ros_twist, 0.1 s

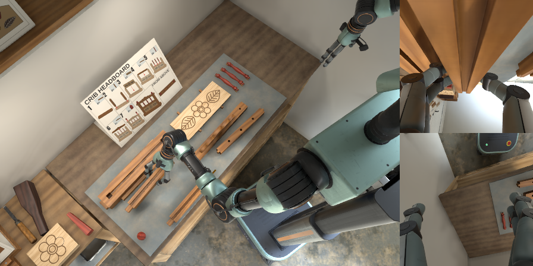R 381 -351 337, 0 0 -100, 0 100 0, 126, tips 0 -75 146, 12 74 147, -12 74 147. L 421 514 88, -15 59 -80, -96 -28 -2, 30, tips 0 23 145, 12 -24 146, -12 -24 146. Base. Camera 59 531 1415, 30 -20 -93, -56 -83 0

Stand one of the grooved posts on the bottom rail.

right_twist: {linear: {x: 0.000, y: 0.000, z: 0.000}, angular: {x: 0.00, y: 0.00, z: 0.00}}
right_gripper: {position: 0.126}
right_thumb: {thumb_x: 0.000, thumb_y: 0.000, thumb_z: 0.000}
right_index: {index_x: 0.000, index_y: 0.000, index_z: 0.000}
right_middle: {middle_x: 0.000, middle_y: 0.000, middle_z: 0.000}
left_twist: {linear: {x: 0.167, y: -0.067, z: 0.211}, angular: {x: -0.63, y: -0.33, z: -0.14}}
left_gripper: {position: 0.015}
left_thumb: {thumb_x: 0.000, thumb_y: 0.000, thumb_z: 0.000}
left_index: {index_x: 0.000, index_y: 0.000, index_z: 0.000}
left_middle: {middle_x: 0.000, middle_y: 0.000, middle_z: 0.000}
cmd_vel: {linear: {x: 0.000, y: 0.000}, angular: {z: 0.00}}
